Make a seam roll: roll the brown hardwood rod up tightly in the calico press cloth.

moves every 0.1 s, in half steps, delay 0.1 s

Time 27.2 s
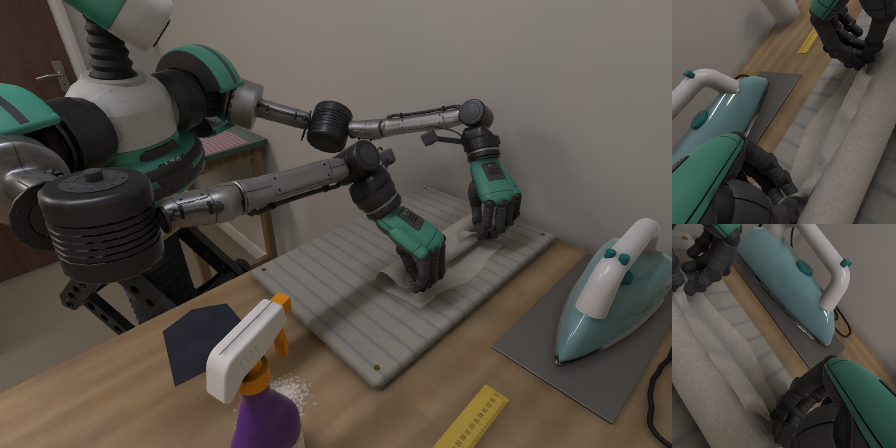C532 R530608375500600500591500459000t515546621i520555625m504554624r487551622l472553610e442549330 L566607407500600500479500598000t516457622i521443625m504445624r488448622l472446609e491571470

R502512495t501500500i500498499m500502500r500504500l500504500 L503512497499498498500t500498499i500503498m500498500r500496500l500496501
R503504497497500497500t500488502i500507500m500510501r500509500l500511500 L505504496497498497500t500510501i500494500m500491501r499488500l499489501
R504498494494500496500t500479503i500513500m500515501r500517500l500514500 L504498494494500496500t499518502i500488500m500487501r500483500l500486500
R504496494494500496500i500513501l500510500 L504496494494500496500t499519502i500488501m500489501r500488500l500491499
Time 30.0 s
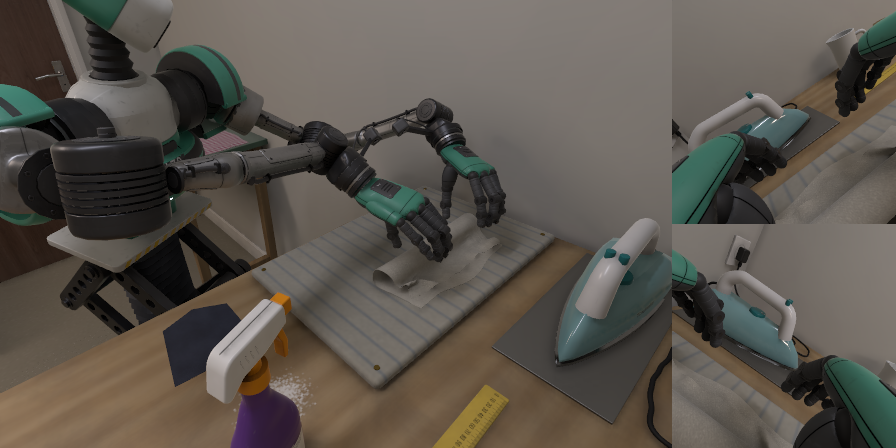C532 R531596384535594496574470440080t515499624i521594626m504594626r487594622l472593607e445538335 L556596406499593464452531582080t515501624i521406626m504406625r487405622l472404607e482588489

hold
hold
hold
hold
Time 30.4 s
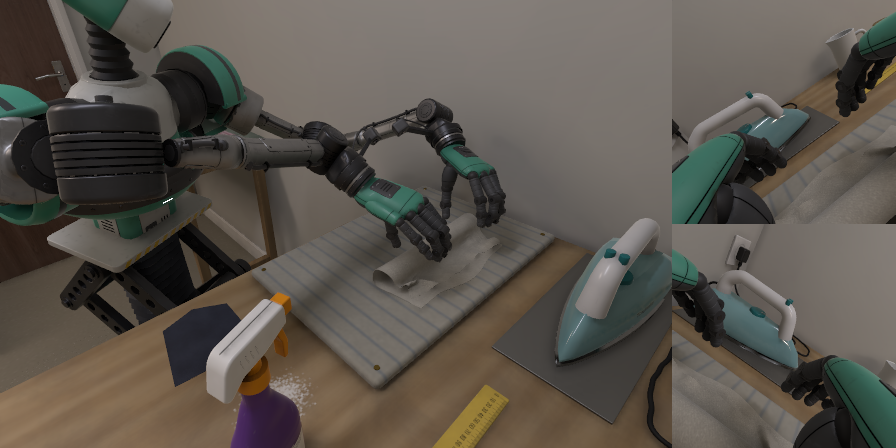C532 R531596384535594496574470440080t515499624i521594626m504594626r487594622l472593607e445534337 L556596406499593464452531582080t515501624i521406626m504406625r487405622l472404607e482588489

hold
Lt502499500i500499500
Lt523486501i501490498m500494500r500498500
Lt550460492i503476492m500480499r499488498l499496498
Lt555435474i505459478m500456488r498469491l495488494
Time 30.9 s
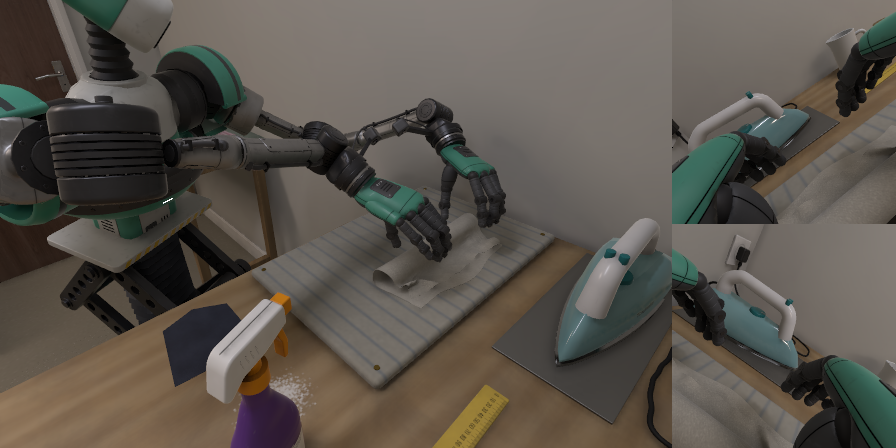C532 R531596384535594495574470440080t515499624i521594626m504594626r487594622l472593607e445534337 L556596406499593464452531582076t541487625i522395623m504398626r487401622l472403606e482588489

Lt529422457i505463475m500451478r496462484l491482488
Lt494433458i503477481m501469483r496467480l490479483
Li501491491m501485488
Lt483482489i500497496m500494494r499491491
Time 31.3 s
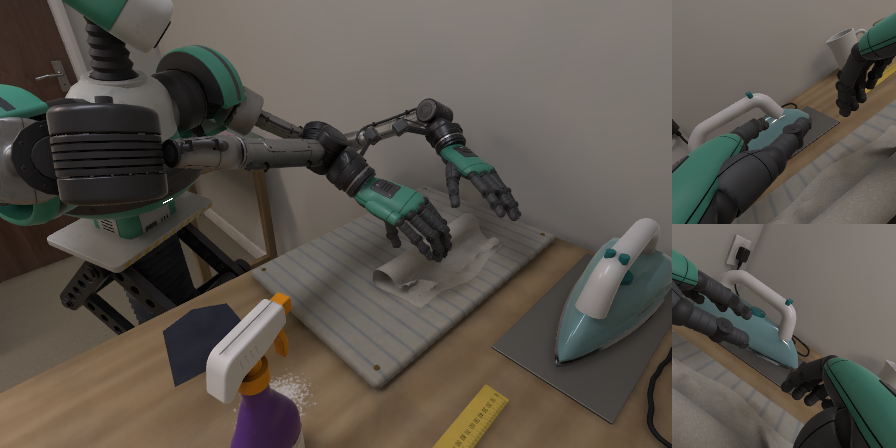C532 R531596384535594495574470440080t515499624i521594626m504594626r487594622l472593607e445534337 L556596406499593464452531582037t569407581i527358599m504351607r483361604l462384593e482588489

Lt491494498r500496496
Rt501501500i500502500 Ll499498497
Rt523514502i501510498m500506500r500502500 Ll500498497
Rt550540492i503524491m500520499r499512498l499504499 Lt499499499
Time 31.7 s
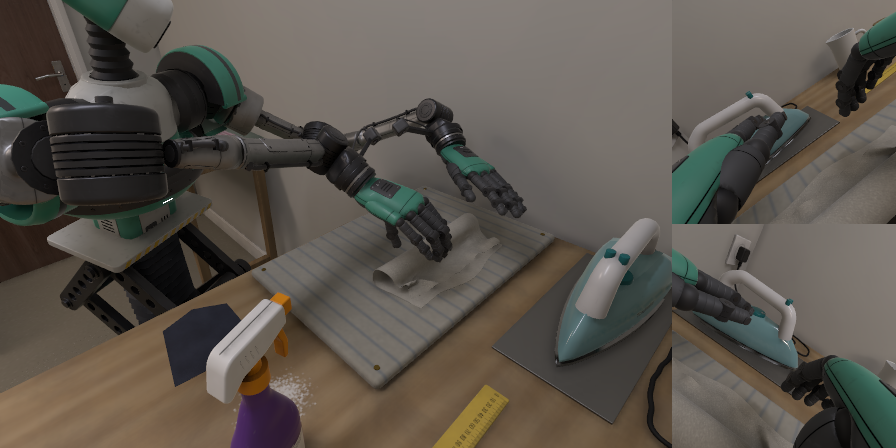C532 R531596384535594495574470440080t521502625i521597625m504596626r487595622l472593607e445534337 L556596406499593464452531582030t556397576i527357597m504346602r482355598l460379588e482588489

Rt555566474i505540478m500544488r498525494l495514493 Lt501500499
Rt528579456i505537475m501548479r496540482l491520487
Rt493567458i503522482m501534479r496535480l490523481 Lt500500499
Ri501510490m501514488r498518488l493516486
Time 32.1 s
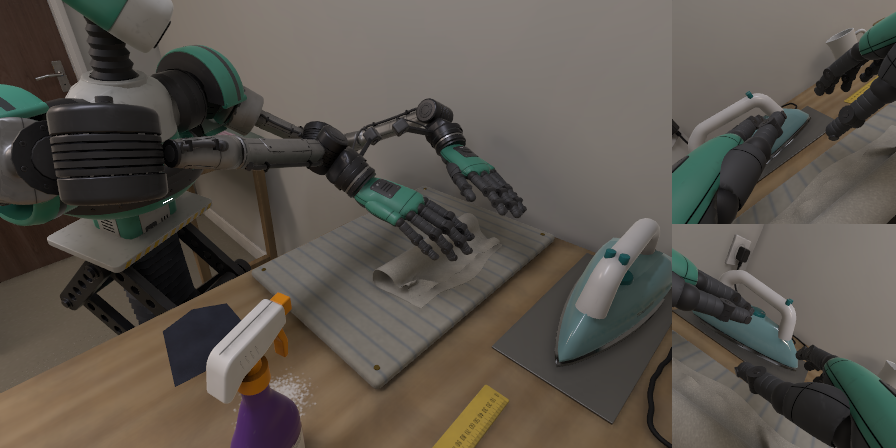C532 R531596384535594495574470440050t576576592i526638603m504644611r484630611l466608600e445534337 L556596406499593464452531582030t557397575i527357596m504346602r482355598l461379588e482588489

Rt486516490m500505495r499509492
Rt492505498m500503498r500505495l498504496
R500506500t495502500l499503497 L500506500
R498530501t497502500l500500499 L498528501
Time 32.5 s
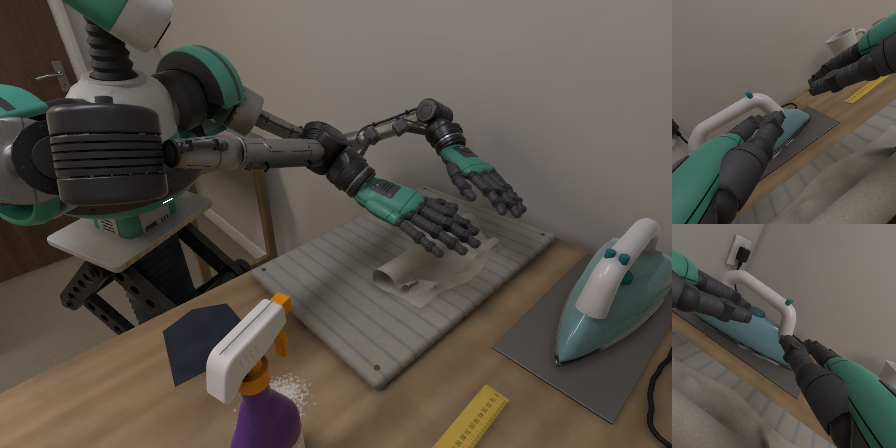C532 R531596384535594495574470440031t557603575i526644596m504654602r483645598l460621588e445534337 L556596406499593464452531582030t556396574i527357596m504346602r482355598l461379588e482588489

R497556503t499501499l500500499 L496552501
R497576503l500499500 L497572503
R499582503l499504495 L497578503
R499572503 L497570503
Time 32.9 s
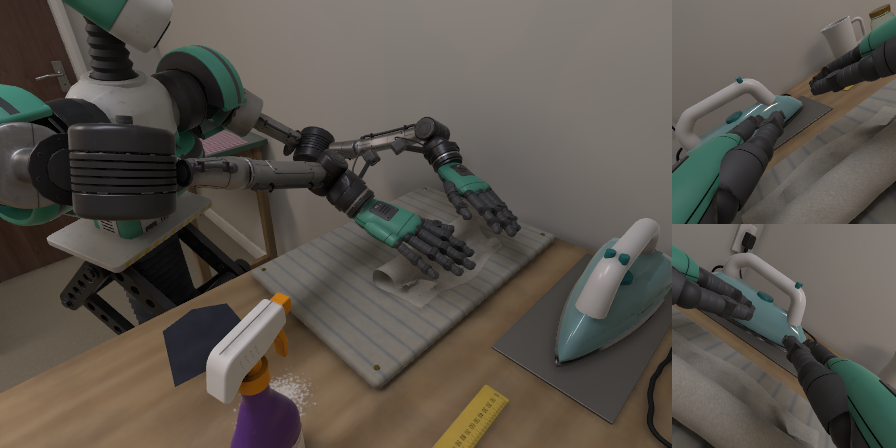C532 R531610384534594496574470440030t555604575i526644596m504654602r483645598l461619591e447541338 L555610407499593464452531582030t556396574i527357596m504346602r482355598l461379588e478593489

R499556503 L499556503
R498544501 L498542501
R498536501 L498534501
L500518500
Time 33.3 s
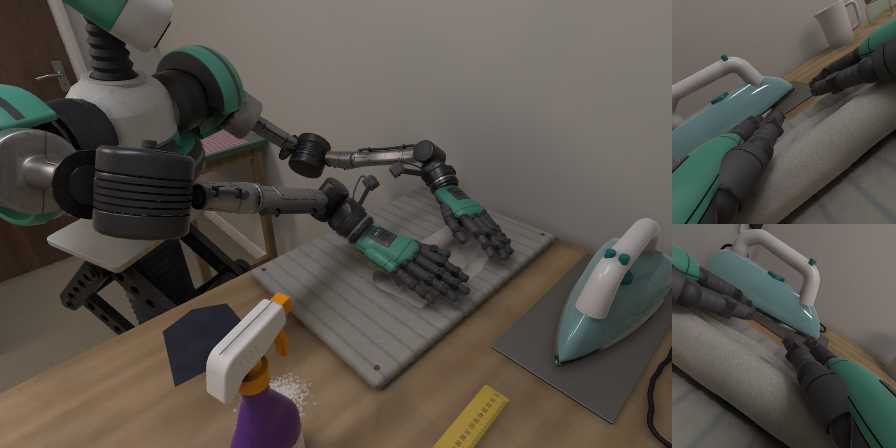C532 R531621385535594496574470440030t555604575i526644596m504654602r483645598l461620588e448547340 L555620407499593464452531582030t556396574i527357596m504346602r482355598l461379587e476596489

R498508501
Lt500500501
hold
hold
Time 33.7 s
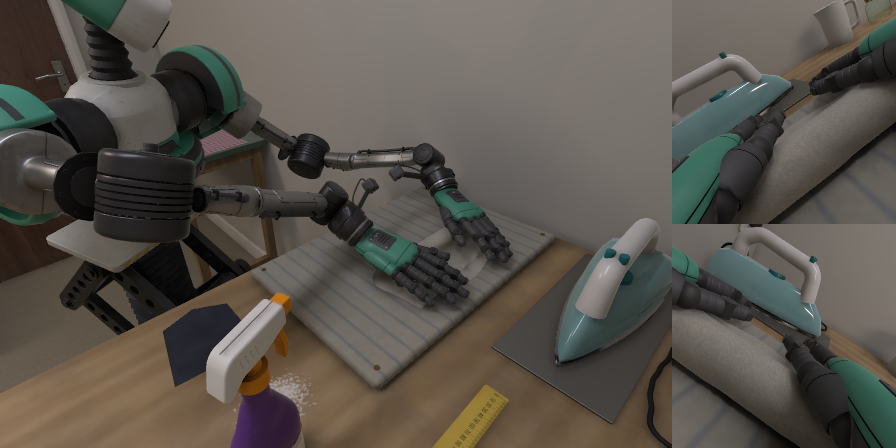C532 R530621385535594496574470440030t556604574i526644596m504654602r483645598l461620588e448547340 L555620407499593464452531582030t557397574i527357596m504346602r482355598l461379587e476596489

Lt498499500
R500506500498500501500
R492506507 L494506508
R480506522 L481506524t497499500
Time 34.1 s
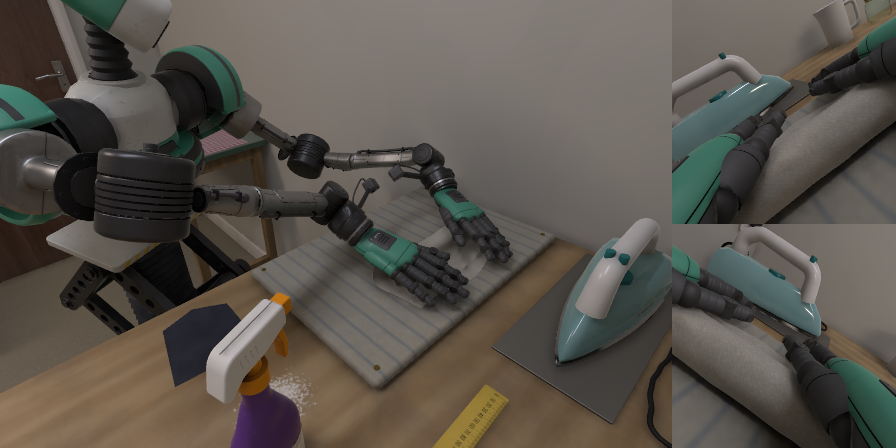C532 R530621385535594496574470440030t556604574i526644596m504654602r483645598l461620588e448547340 L555620407500593464452531582030t557396574i526357596m504346602r482355598l461379587e476596489

R464506538 L467506539
R456506549 L458506549
R453504552t499500501 L455504554
R453504554 L453504554503502501500
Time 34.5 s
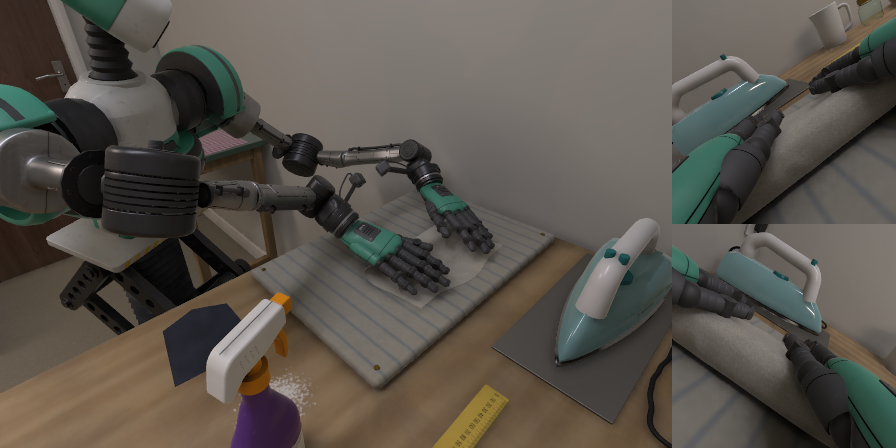C532 R522620394536593496574469440030t556604573i526644596m504654602r483645598l461621588e450547343 L547619416500593464452532581029t555395573i526357596m504346602r482355598l461378587e469598500

R453502554 L453504552t499501503
R451502555t498500502 L453500552
R451500553t499499502 L451500553l499498497
R451500553t500499502r500499501 L451500553t500501502
